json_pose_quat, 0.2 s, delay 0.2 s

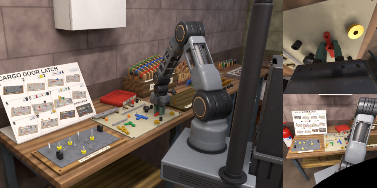R 372 -276 13, 0 0 -100, -97 25 0, 23. Base. Camera -83 941 562, 40 -86 -33, -90 -43 3
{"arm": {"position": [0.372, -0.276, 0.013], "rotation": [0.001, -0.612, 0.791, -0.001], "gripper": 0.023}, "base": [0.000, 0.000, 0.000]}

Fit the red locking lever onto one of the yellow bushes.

{"arm": {"position": [0.372, -0.274, 0.029], "gripper": 0.000}}
